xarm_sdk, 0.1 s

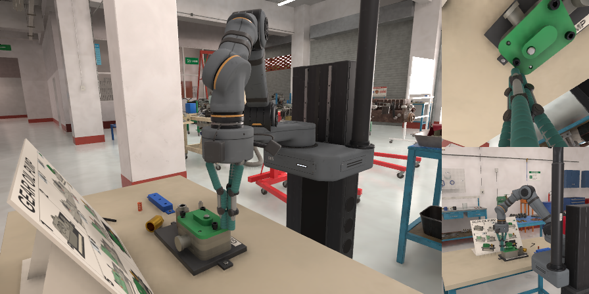R 517 204 881, 1 0 -100, 1 -100 0, 2. Base. Camera 815 610 1139, -56 -80 -19, -82 58 -3
arm.set_servo_cartesian([516.9, 203.8, 881.4, 179.8, -0.8, 0.7])
arm.set_gripper_position(13)
base.move(0.0, 0.0, 0.0)

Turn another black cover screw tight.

arm.set_servo_cartesian([535.9, 195.2, 880.2, 179.8, -0.1, 0.6])
arm.set_gripper_position(0)
base.move(-0.1, 0.1, 0.1)
